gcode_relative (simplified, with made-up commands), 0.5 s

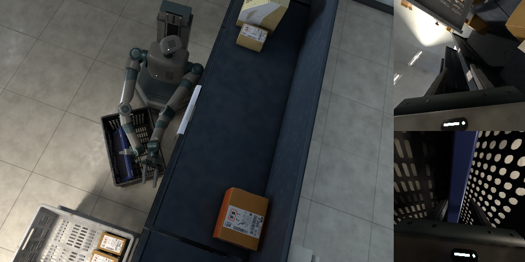R 725 -181 131, -3 -55 -84, 42 -76 48, 62. L 1037 140 808, 97 16 17, -3 80 -60, 70. Camera 1324 258 2612, -36 4 -93, -22 97 13

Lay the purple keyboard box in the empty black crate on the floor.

T1 G91 G1 X-10.6 Y15.9 Z-30.4 A2.0 B-2.5 C1.6 S86.0
T2 G91 G1 X0.0 Y-0.2 Z0.0
